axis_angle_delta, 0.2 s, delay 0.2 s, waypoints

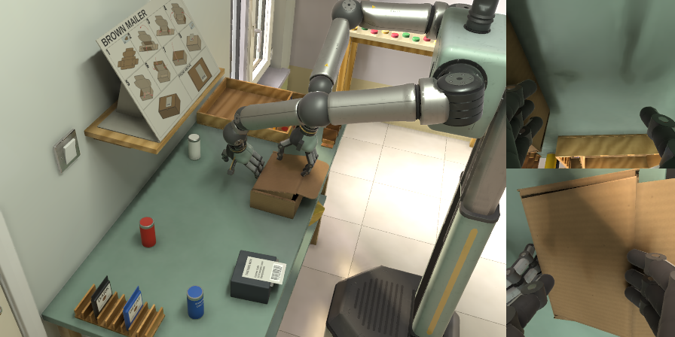R 494 57 932, 23 -1 -97, -97 6 -23, 78, tips 0 -50 145, 23 47 147, 0 45 146, -23 46 146. L 677 53 869, 2 -46 -89, 100 -8 6, 116, tips 0 65 145, 23 -65 146, 0 -69 145, -23 -62 147. Base. Camera 244 1423 2023, 21 -75 -63, -95 -31 4

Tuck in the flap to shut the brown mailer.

right position: 1.1 -0.1 1.1; rotation: -0.01 1.00 0.01 2.4; gripper: 7.3; thumb: 0.0 0.3 0.0; index: 0.0 -0.2 0.0; middle: 0.0 0.0 0.0; ring: 0.0 -0.1 0.0
left position: 0.0 0.1 0.0; rotation: 0.12 0.14 -0.98 0.2; gripper: 11.3; thumb: 0.0 0.0 0.0; index: 0.0 0.2 0.1; middle: 0.0 0.4 0.1; ring: 0.0 0.0 0.0
base: 0.0 0.0 0.0
